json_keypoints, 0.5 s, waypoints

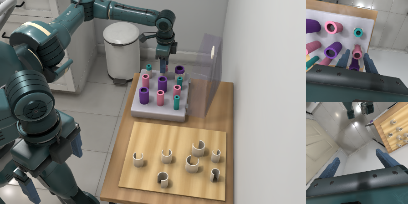R 404 -103 443, 0 0 -100, 0 100 0, 110. L 229 626 103, -1 0 -100, -29 96 1, 42. Base. Camera 765 -342 1040, -36 59 -72, 86 52 0
{"right": {"points": [403.8, -103.2, 562.6, 403.8, -168.2, 442.6, 404.0, -38.2, 442.6]}, "left": {"points": [229.2, 625.8, 223.1, 219.4, 655.9, 103.3, 237.6, 596.8, 102.9]}, "base": [0.0, 0.0, 0.000]}

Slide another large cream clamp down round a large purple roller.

{"right": {"points": [403.9, -103.4, 562.5, 403.8, -168.4, 442.4, 404.1, -38.4, 442.5]}, "left": {"points": [266.0, 566.0, 263.1, 260.6, 603.2, 143.3, 269.0, 529.8, 142.9]}, "base": [-0.2, 0.1, 0.000]}
